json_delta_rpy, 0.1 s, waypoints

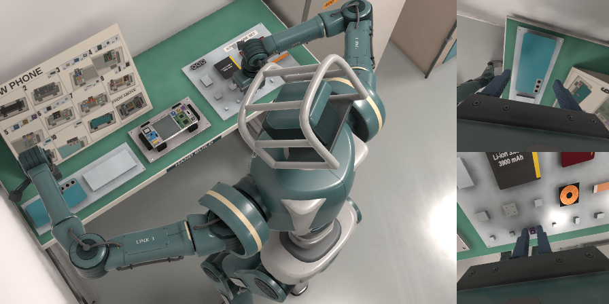R 376 -219 23, -1 -1 -100, -16 -99 1, 17. L 509 432 76, 0 0 -100, 99 -16 0, 88. Base. Camera -268 618 1725, 29 -34 -90, -71 -70 4

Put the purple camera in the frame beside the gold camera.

{"right": {"position": {"x": 0.0, "y": 0.0, "z": 1.2}, "grip": 0.08}, "left": {"position": {"x": 0.4, "y": -0.1, "z": 0.7}, "rotation": {"roll": 0.0, "pitch": 0.0, "yaw": -0.5}}, "base": {"forward": -0.2, "left": 0.1, "turn_left": 0.0}}
